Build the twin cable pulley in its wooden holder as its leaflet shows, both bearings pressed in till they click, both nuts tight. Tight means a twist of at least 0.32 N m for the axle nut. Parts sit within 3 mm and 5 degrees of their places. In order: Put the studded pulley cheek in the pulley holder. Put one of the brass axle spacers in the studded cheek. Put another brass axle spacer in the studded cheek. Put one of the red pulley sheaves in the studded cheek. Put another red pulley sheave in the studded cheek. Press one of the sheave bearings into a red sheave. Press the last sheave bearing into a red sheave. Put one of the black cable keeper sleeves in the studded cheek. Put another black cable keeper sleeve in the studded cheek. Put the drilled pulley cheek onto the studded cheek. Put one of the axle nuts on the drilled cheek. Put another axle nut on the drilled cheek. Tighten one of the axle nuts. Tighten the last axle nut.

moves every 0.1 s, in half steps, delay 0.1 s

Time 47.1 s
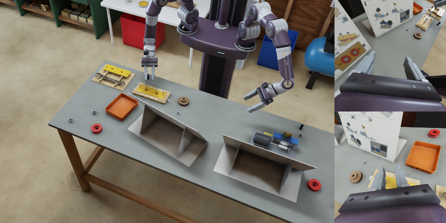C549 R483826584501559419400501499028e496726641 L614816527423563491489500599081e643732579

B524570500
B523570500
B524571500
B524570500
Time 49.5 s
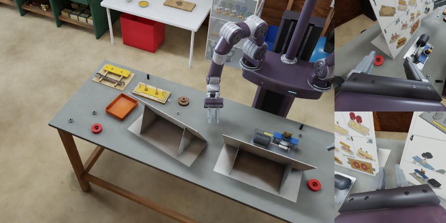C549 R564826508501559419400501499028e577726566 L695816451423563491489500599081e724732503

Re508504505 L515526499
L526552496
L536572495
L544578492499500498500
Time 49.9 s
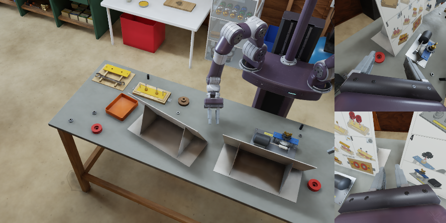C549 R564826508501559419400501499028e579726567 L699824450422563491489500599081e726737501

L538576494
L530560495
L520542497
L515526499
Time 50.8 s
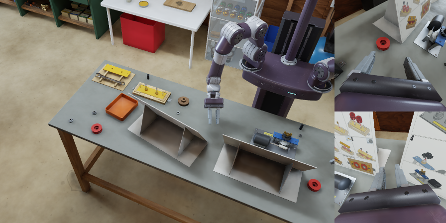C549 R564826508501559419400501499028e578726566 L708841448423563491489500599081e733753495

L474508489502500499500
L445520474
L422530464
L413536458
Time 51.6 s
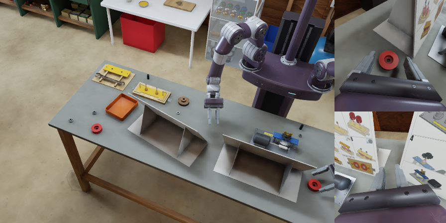C549 R564826508501559419400501499028e579726566 L685854438423564493490499599081e721764488

L492520501
L494512500
L498506501
hold
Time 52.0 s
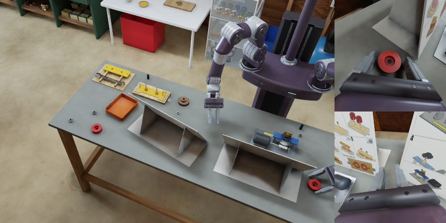C549 R564826508501559419400501499028e579726567 L683858438423563492489499599081e719769487

hold
hold
R501498502500500500540 L500498500500500500460
R501498502500500500540 L500498500500500500460
R501498502500500500534 L499498503500500500460
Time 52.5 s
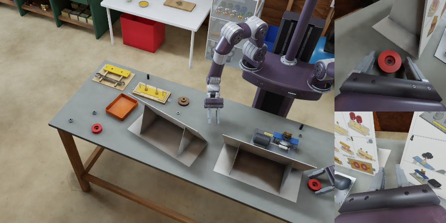C549 R564826508501559419400501499046e579726567 L684858438423563492489499599081e719769487

L499498503500500500490
L501498502500500500490
L501498502500500500490
R496494512 L501484502
R488484530500498500500 L501458502
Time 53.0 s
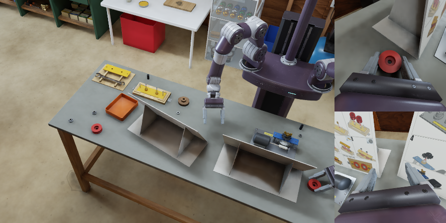C549 R564826508501559419400501499080e579726567 L684858438423563492489499599059e719769487

R482474548 L501434515
R477468558500498500500 L504424537500502500500
R477468558500496500500 L509426563500504500500
R478472549 L511438590501506502500
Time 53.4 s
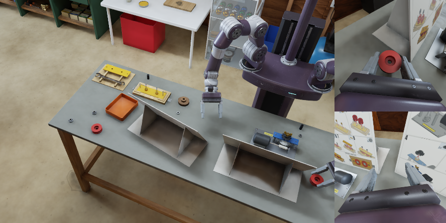C549 R561822516502559419400500498080e578722574 L684847440423564491489500599059e719758490

R485480538500498500500 L505446603501506502500
R489484528 L493446604503508501500
R494488517 L473440596503510501500
L452438587503510501500
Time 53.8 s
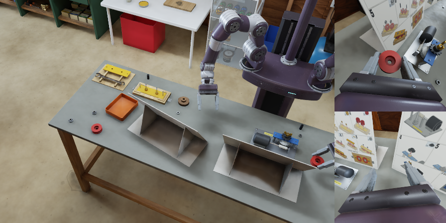C549 R557817525503559419400500496080e577718581 L684833463423564494492500600059e719737505

L437434582501510502500
L431434576501510502500
L427444567501510502500
L428462551501508502500
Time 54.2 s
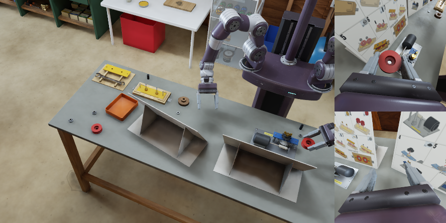C549 R557816525503559419400500496080e577718581 L672821477423564498497501600059e712726515

L429482534501508502500
L436500516501506502500
L448508505501504502500
L460508502501504502500
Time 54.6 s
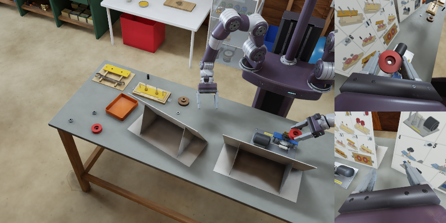C549 R557816526503559419400500496080e577718581 L657817485423564502503500600059e704722521

L477504502
L491500504
hold
hold
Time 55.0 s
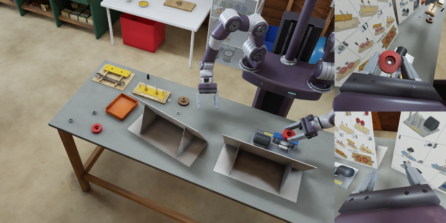C549 R557816525503559419400500496080e577718581 L651818485423563503504500600059e701723519

hold
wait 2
L502498499
R503498501
hold
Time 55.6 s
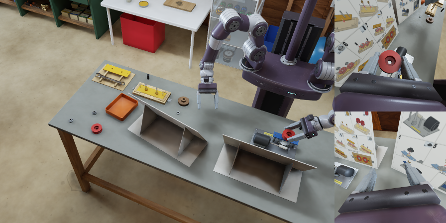C549 R557816525503559419400500496080e577718581 L651818485423563503504500600059e701723519

hold
hold
B500499500
B500494500
B500487500
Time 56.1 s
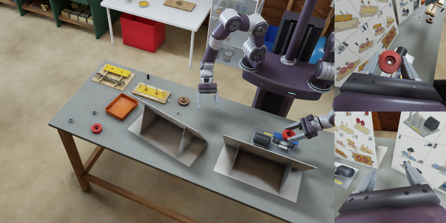C549 R557816525503559419400500496080e577718581 L651818485423563503504500600059e701723519

B499479500
B499473500
B499466500
L499498503 B499460500
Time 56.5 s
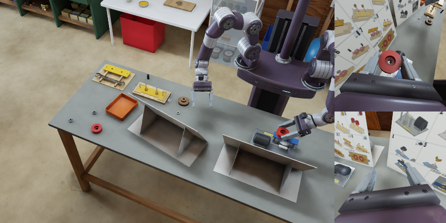C549 R548816530503559419400500496080e570718584 L643818489423563503504500600059e694723523

B499454500
B499449500
B499443500
B499439500
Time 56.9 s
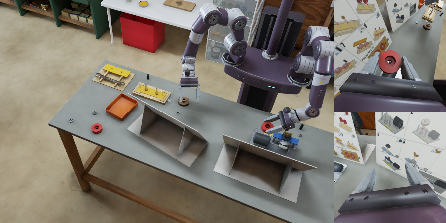C549 R530816538503559419400500496080e553718593 L625818498423563503504500600059e677723531

B499436500
B498433500
B498431500
B498428500
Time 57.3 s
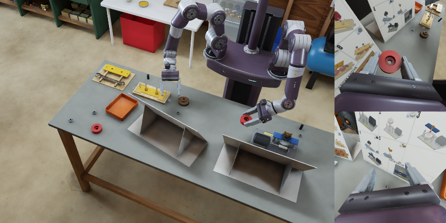C549 R504816551503559419400500496080e528718605 L599818510423563503504500600059e652723543

B498427500
B498426500
B499427500
B499429499
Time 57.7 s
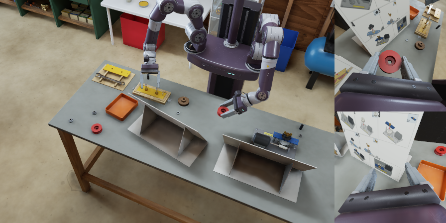C549 R472816567503559419400500496080e493718622 L567818526423563503504500600059e617723560

B498430499
B498432500
B499435500
B499438500
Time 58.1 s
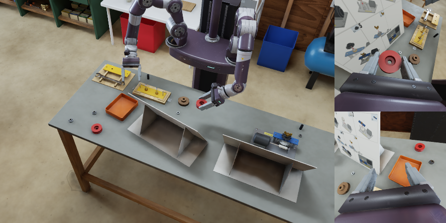C549 R449816578503559419400500496080e473718632 L544818537423563503505500600059e597723570

B498443500
B498448500
B499453500
B500459500
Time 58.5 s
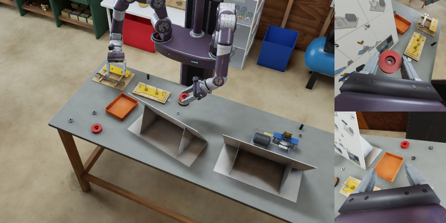C549 R427816589503559419400500496080e451718643 L522818548423564503505500600059e575723581

B499465500
B499472500
B500478500
B500485500
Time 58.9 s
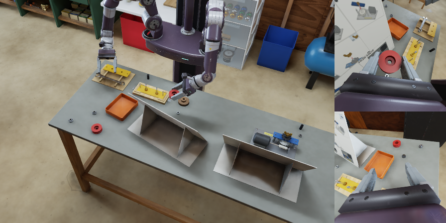C549 R415816595503559419400500496080e437718649 L509818554423564503505500600059e561723588

B500493500
hold
hold
hold
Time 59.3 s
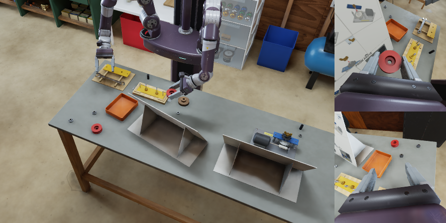C549 R412816596503559419400500496080e433718651 L507818555423563503505500600059e557723589

hold
R499502498
R495512476
R491524450500498500500
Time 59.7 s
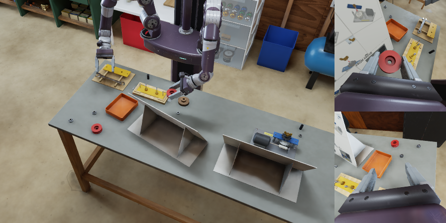C549 R412817595503559419400500496080e433718651 L507818555423563503505500600059e557723589

R486538424500496500500
R481548407500496500500
R480554396498496501500
R478554393
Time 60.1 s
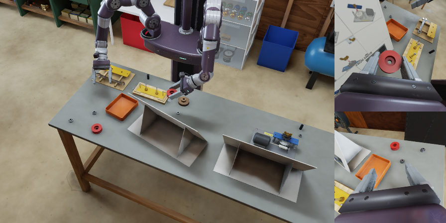C549 R409826577506559420400501493080e428727640 L507818555423563503504500600059e557723589

R481550400499498503500
R483544412499498503500
R486536430501498502500
R489526444
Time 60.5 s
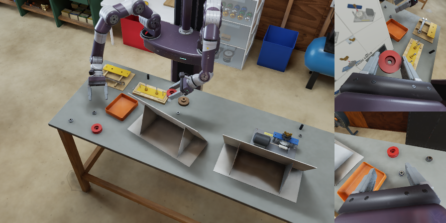C549 R405837556508559420401501490080e425741625 L507818555423563503504500600059e557723589

R491516461498500501500
R496510474
R499506487
hold
